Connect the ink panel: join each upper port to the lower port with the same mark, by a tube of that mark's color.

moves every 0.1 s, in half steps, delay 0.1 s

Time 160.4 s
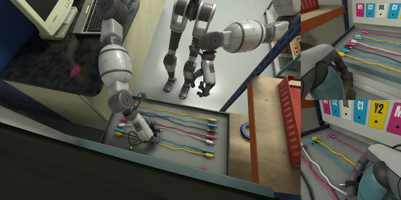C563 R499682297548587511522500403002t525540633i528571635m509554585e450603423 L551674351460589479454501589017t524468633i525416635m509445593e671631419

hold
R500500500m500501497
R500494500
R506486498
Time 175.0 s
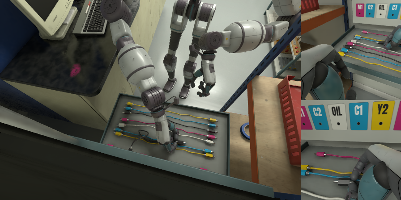C563 R522682286555582483471500404000t524548632i527576634m508554590e454604421 L551674351460589478454501589017t524468633i525416635m509445593e671631419

Rt500504498
Rt501505498i501495499m500500498
hold
Rt501506497i501494498
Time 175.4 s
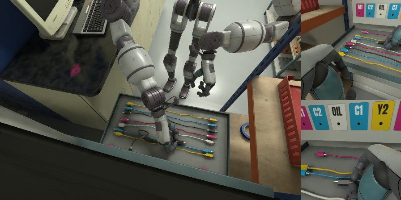C563 R522682286555582483471500404000t524548632i527576634m509555588e455604421 L551674351460589478454501589017t524468633i525416635m509445593e671631419

R501504502i501493498
R501496502t501507496m500500499
R501482504t501508496i501492497
R502470506
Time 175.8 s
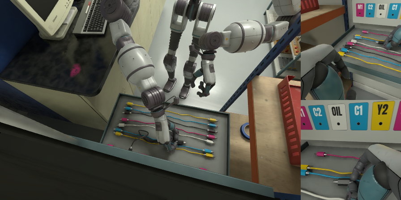C563 R522682286555582483471500404000t525548633i527576635m509555587e454604421 L551674351460589479454500589017t524468633i525416635m509445593e671631419

R502466506t501509496i501491496m500500499
R502474508e484488502
R502488506t501510495i502489495e490492501
R501496502e496496499
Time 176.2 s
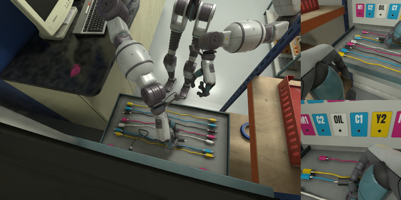C563 R522676288555582483471500404000t524549633i526576635m509555586e451602422 L551674351460589478454501589017t524468633i525416635m509445593e671631419

Rt501511494i502488494m500500499
hold
R501500502t502513493i503487493
R495490505500504500500
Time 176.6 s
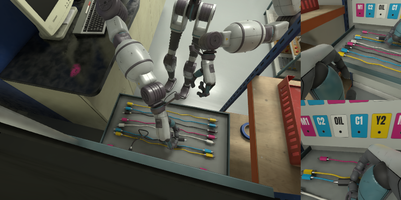C563 R522675288555582484471501404000t524549633i526576636m509555585e450602422 L551674351460589478454501589017t524468633i525416635m509445593e671631419

R491476511502506499500
R481454520503512497500t502514492i502485492m500500499
R474430526503516495500e452492530
R465418532503520495500e446488536
